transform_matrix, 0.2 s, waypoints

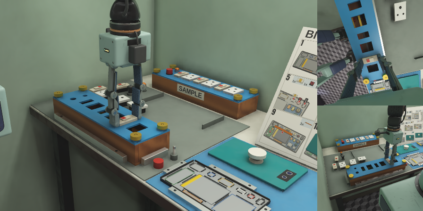R 373 -44 880, 0 1 -100, 100 0 0, 51. Base. Camera -69 -619 1200, 64 67 -38, 73 -68 2
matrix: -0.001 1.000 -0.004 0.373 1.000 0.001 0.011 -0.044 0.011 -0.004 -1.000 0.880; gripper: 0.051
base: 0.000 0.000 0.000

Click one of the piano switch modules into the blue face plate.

matrix: -0.002 1.000 -0.003 0.373 1.000 0.002 0.011 -0.044 0.011 -0.003 -1.000 0.882; gripper: 0.066
